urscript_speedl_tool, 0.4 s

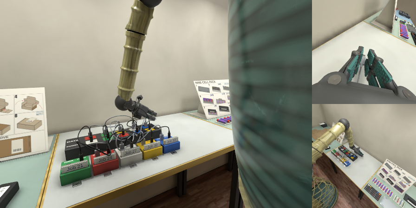R -28 248 874, 60 50 63, 73 0 -69, 15. Base. Camera 1096, 0 20 98, 100 2 0

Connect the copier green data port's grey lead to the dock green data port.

speedl(in_tool([0.144, 0.007, -0.114, 0.15, -0.10, -0.08]), a=5)
rq_move(255)
set_base([0.000, 0.000, 0.000])
